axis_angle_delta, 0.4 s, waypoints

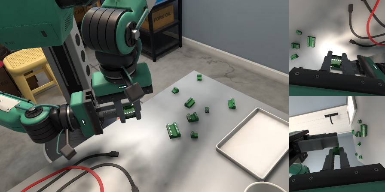R 547 424 115, -20 98 0, -1 0 -100, 14. L 583 434 118, -5 -1 -100, 20 -98 0, 25. Camera 939 515 473, -76 -9 -64, -2 99 -12

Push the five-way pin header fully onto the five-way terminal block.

right position: 0.3 0.0 0.0; rotation: 0.10 -0.23 -0.97 0.3; gripper: 0.0
left position: -0.9 0.1 -0.3; rotation: -0.02 0.35 0.94 5.9; gripper: 0.0
